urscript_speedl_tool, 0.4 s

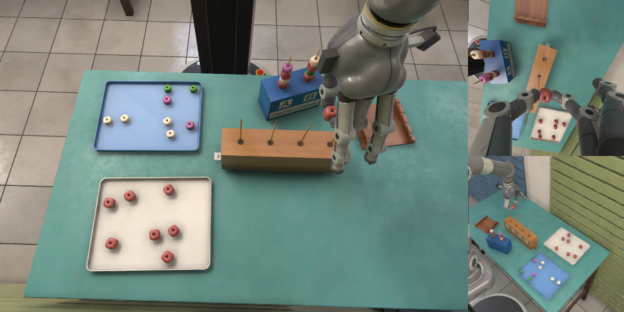R 181 436 259, 1 100 -4, 23 -4 -97, 18, tips 0 -23 175, 30 95 176, 0 18 177, -30 98 175. Base. Camera 1512, 1 93 37, 100 -1 0

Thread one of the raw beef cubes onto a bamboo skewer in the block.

speedl(in_tool([0.102, -0.001, 0.030, -0.02, 0.00, 0.08]), a=5)
rq_move(249)
set_thumb([0.000, 0.000, 0.000])
set_index([0.000, 0.000, 0.000])
set_middle([0.000, 0.000, 0.000])
set_ring([0.000, 0.000, 0.000])
set_base([0.000, 0.000, 0.000])
